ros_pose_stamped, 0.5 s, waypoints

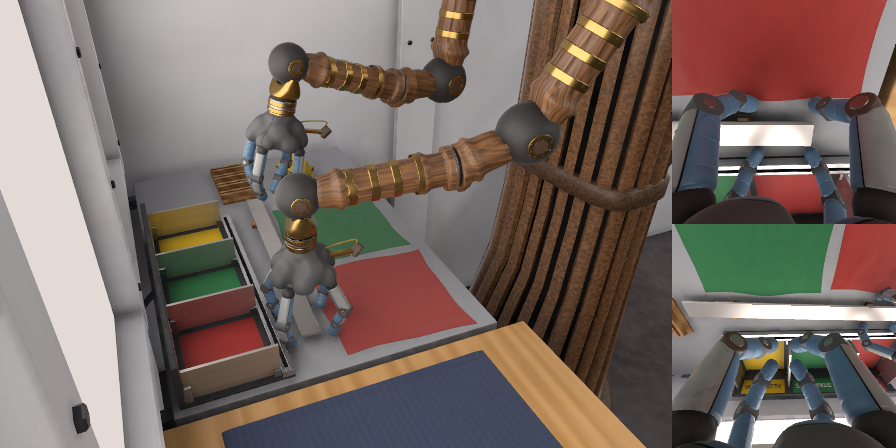R 600 -244 168, 24 -1 -97, 78 60 18, 31, tips 0 -25 179, 25 0 179, 0 26 179, -26 0 179. L 648 29 18, 0 0 -100, -58 81 0, 99, tips 0 59 179, 61 0 178, 0 -60 178, -60 0 179. Base. Camera 992 818 794, -39 -74 -54, -88 48 -2
right_pose: {position: {x: 0.6005, y: -0.2436, z: 0.1680}, orientation: {x: 0.442, y: 0.889, z: 0.050, w: 0.108}}
right_gripper: {position: 0.0311}
right_thumb: {thumb_x: 0.0000, thumb_y: -0.0251, thumb_z: 0.1785}
right_index: {index_x: 0.0252, index_y: 0.0002, index_z: 0.1788}
right_middle: {middle_x: 0.0003, middle_y: 0.0256, middle_z: 0.1785}
right_ring: {ring_x: -0.0256, ring_y: -0.0002, ring_z: 0.1788}
left_pose: {position: {x: 0.6484, y: 0.0288, z: 0.0183}, orientation: {x: 0.307, y: -0.952, z: -0.001, w: 0.000}}
left_gripper: {position: 0.0993}
left_thumb: {thumb_x: 0.0000, thumb_y: 0.0592, thumb_z: 0.1791}
left_index: {index_x: 0.0608, index_y: 0.0000, index_z: 0.1785}
left_middle: {middle_x: 0.0004, middle_y: -0.0597, middle_z: 0.1785}
left_ring: {ring_x: -0.0602, ring_y: 0.0005, ring_z: 0.1787}
base: {forward: 0.0000, left: 0.0000, turn_left: 0.000}

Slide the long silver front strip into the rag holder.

right_pose: {position: {x: 0.6005, y: -0.2435, z: 0.1681}, orientation: {x: 0.442, y: 0.889, z: 0.050, w: 0.108}}
right_gripper: {position: 0.0308}
right_thumb: {thumb_x: 0.0000, thumb_y: -0.0250, thumb_z: 0.1785}
right_index: {index_x: 0.0252, index_y: 0.0002, index_z: 0.1786}
right_middle: {middle_x: 0.0002, middle_y: 0.0261, middle_z: 0.1781}
right_ring: {ring_x: -0.0263, ring_y: -0.0001, ring_z: 0.1785}
left_pose: {position: {x: 0.6447, y: 0.0293, z: 0.0181}, orientation: {x: 0.306, y: -0.952, z: -0.001, w: 0.001}}
left_gripper: {position: 0.0985}
left_thumb: {thumb_x: 0.0000, thumb_y: 0.0589, thumb_z: 0.1782}
left_index: {index_x: 0.0587, index_y: 0.0000, index_z: 0.1789}
left_middle: {middle_x: 0.0004, middle_y: -0.0590, middle_z: 0.1789}
left_ring: {ring_x: -0.0585, ring_y: -0.0003, ring_z: 0.1793}
